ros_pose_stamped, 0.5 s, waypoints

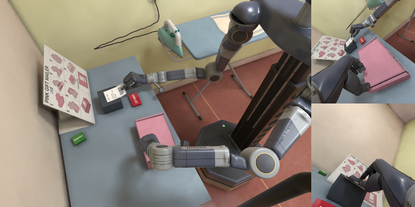R 636 -360 95, 93 0 -38, 38 0 93, 0, tips 15 39 124, 17 51 125, 6 44 68, -10 41 60, -22 41 54. L 629 53 129, 5 -2 -100, 1 100 -1, 40, tips 15 -20 124, 21 -74 125, 4 -75 125, -13 -75 122, -27 -77 109. Base. Camera 724 384 954, -20 -55 -81, -92 38 -3
right_pose: {position: {x: 0.6357, y: -0.3601, z: 0.0953}, orientation: {x: 0.586, y: 0.587, z: 0.394, w: 0.396}}
right_gripper: {position: 0.0000}
right_thumb: {thumb_x: 0.0150, thumb_y: 0.0394, thumb_z: 0.1242}
right_index: {index_x: 0.0167, index_y: 0.0507, index_z: 0.1254}
right_middle: {middle_x: 0.0064, middle_y: 0.0436, middle_z: 0.0675}
right_ring: {ring_x: -0.0098, ring_y: 0.0414, ring_z: 0.0600}
right_little: {little_x: -0.0215, little_y: 0.0407, little_z: 0.0544}
left_pose: {position: {x: 0.6292, y: 0.0526, z: 0.1293}, orientation: {x: 0.004, y: 1.000, z: -0.008, w: 0.027}}
left_gripper: {position: 0.0397}
left_thumb: {thumb_x: 0.0151, thumb_y: -0.0196, thumb_z: 0.1240}
left_index: {index_x: 0.0212, index_y: -0.0739, index_z: 0.1252}
left_middle: {middle_x: 0.0038, middle_y: -0.0747, middle_z: 0.1251}
left_ring: {ring_x: -0.0126, ring_y: -0.0748, ring_z: 0.1220}
left_little: {little_x: -0.0275, little_y: -0.0773, little_z: 0.1094}
base: {forward: 0.0000, left: 0.0000, turn_left: 0.000}

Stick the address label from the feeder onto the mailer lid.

right_pose: {position: {x: 0.6140, y: -0.3598, z: 0.1564}, orientation: {x: 0.587, y: 0.587, z: 0.392, w: 0.395}}
right_thumb: {thumb_x: 0.0151, thumb_y: 0.0437, thumb_z: 0.1229}
right_index: {index_x: 0.0175, index_y: 0.0453, index_z: 0.1239}
right_middle: {middle_x: 0.0064, middle_y: 0.0436, middle_z: 0.0683}
right_ring: {ring_x: -0.0099, ring_y: 0.0417, ring_z: 0.0596}
right_little: {little_x: -0.0212, little_y: 0.0409, little_z: 0.0542}
left_pose: {position: {x: 0.6284, y: 0.0521, z: 0.1301}, orientation: {x: 0.004, y: 1.000, z: -0.008, w: 0.028}}
left_gripper: {position: 0.0401}
left_thumb: {thumb_x: 0.0152, thumb_y: -0.0193, thumb_z: 0.1240}
left_index: {index_x: 0.0211, index_y: -0.0741, index_z: 0.1253}
left_middle: {middle_x: 0.0037, middle_y: -0.0748, middle_z: 0.1253}
left_ring: {ring_x: -0.0126, ring_y: -0.0752, ring_z: 0.1219}
left_little: {little_x: -0.0275, little_y: -0.0774, little_z: 0.1094}
